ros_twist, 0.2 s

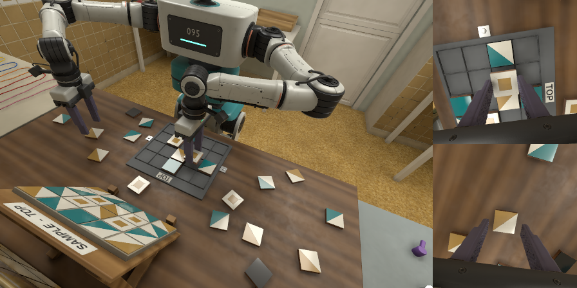R 460 -242 51, 0 0 -100, -96 -29 0, 62. L 406 148 56, 0 0 -100, 100 0 0, 47. Base. Camera 792 361 555, -66 -24 -71, -42 90 9

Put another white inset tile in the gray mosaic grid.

right_twist: {linear: {x: 0.000, y: -0.001, z: -0.057}, angular: {x: 0.00, y: 0.00, z: 0.00}}
right_gripper: {position: 0.062}
left_twist: {linear: {x: 0.000, y: -0.001, z: -0.052}, angular: {x: 0.00, y: 0.00, z: 0.00}}
left_gripper: {position: 0.037}
cmd_vel: {linear: {x: 0.000, y: 0.000}, angular: {z: 0.00}}
